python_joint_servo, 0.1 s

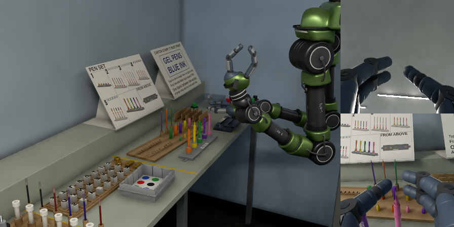R joints -35 -15 123 21 -21 69, 529 14 1011, 100 3 -1, 3 -100 3, 14, tips 0 -16 146, 12 15 146, -12 15 146. L joints 39 -17 142 -18 29 42, 276 387 1348, -22 2 98, 95 23 21, 16, tips 0 17 145, 12 -16 146, -12 -16 147. Torso joints 575. Base. Camera -95 1711 1545, 42 -85 -30, -90 -44 0
right.servo_j([-0.603, -0.262, 2.147, 0.373, -0.362, 1.203])
right.gripper.move(0.014)
right.move_thumb(0.000, -0.016, 0.146)
right.move_index(0.012, 0.015, 0.146)
right.move_middle(-0.012, 0.015, 0.146)
left.servo_j([0.684, -0.290, 2.482, -0.322, 0.505, 0.728])
left.gripper.move(0.016)
left.move_thumb(0.000, 0.017, 0.145)
left.move_index(0.012, -0.016, 0.146)
left.move_middle(-0.012, -0.016, 0.147)
torso.move(0.575)
base.move(0.000, 0.000, 0.000)

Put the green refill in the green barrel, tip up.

right.servo_j([-0.445, -0.184, 2.123, 0.821, -0.537, 0.808])
